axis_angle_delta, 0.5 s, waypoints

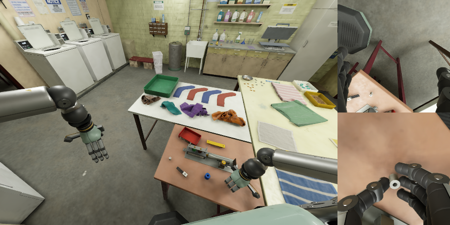R 267 -416 893, -2 6 -100, -29 96 6, 11, tips 0 -14 144, 23 11 146, 0 15 147, -23 11 146. L 497 283 1132, 1 0 -100, 97 26 1, 126, tips 0 76 145, 23 -74 147, 0 -74 147, -23 -74 147. Base. Camera 136 -14 1656, 72 -12 -69, -16 -99 0

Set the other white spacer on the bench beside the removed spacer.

right position: -0.1 0.0 1.2; rotation: 0.42 0.90 -0.09 0.1; gripper: 0.0; thumb: 0.0 0.4 -0.1; index: 0.0 -0.1 0.0; middle: 0.0 -0.6 -0.2; ring: 0.0 0.0 0.0
base: 0.0 0.0 0.0
